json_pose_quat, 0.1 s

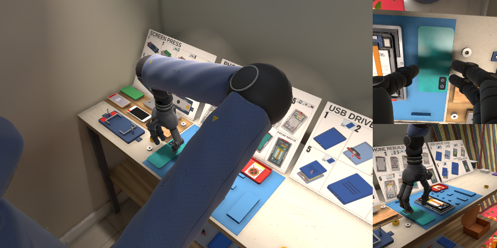R 640 169 57, 0 0 -100, -5 100 0, 58, tips 0 -41 177, 15 40 178, -15 39 178. Camera 146 -472 860, 51 55 -66, 72 -69 -1
{"arm": {"position": [0.640, 0.169, 0.057], "rotation": [0.000, 0.027, -1.000, 0.000], "gripper": 0.058, "thumb": [0.000, -0.041, 0.177], "index": [0.015, 0.040, 0.178], "middle": [-0.015, 0.039, 0.178]}}

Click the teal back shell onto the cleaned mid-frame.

{"arm": {"position": [0.640, 0.169, 0.040], "gripper": 0.059, "thumb": [0.000, -0.042, 0.177], "middle": [-0.015, 0.040, 0.178]}}
